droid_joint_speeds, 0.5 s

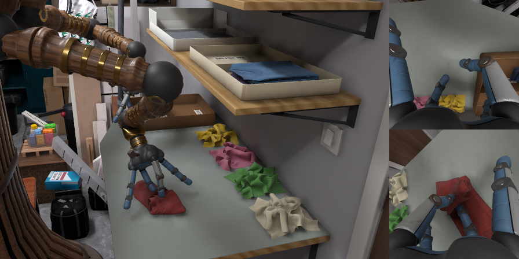R joints 23 81 -134 118 52 -102 -6, 509 -229 839, 30 -63 -72, -30 65 -70, 2, tips 0 -9 179, 126 0 173, -2 13 180, -124 0 174. L joints 68 77 -107 133 69 -87 22, 479 262 944, 0 -1 -100, -71 71 0, 44, tips 0 31 179, 145 0 159, 0 -32 179, -146 0 157. Torso joints 401. Camera 379 -1275 1552, 21 89 -41, 98 -22 3

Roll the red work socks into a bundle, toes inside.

[0.01, 0.01, 0.00, 0.01, 0.00, 0.00, -0.01, 1.00, 0.000, -0.057, 0.033, 0.020, 0.000, -0.014, 0.001, 0.069, 0.052, -0.016, 0.000, -0.010, 0.00, 0.00, 0.00, 0.00, 0.00, 0.00, 0.00, 0.78, 0.000, 0.000, 0.000, 0.000, 0.000, 0.000, 0.000, 0.000, 0.000, 0.000, 0.000, 0.000, 0.000]
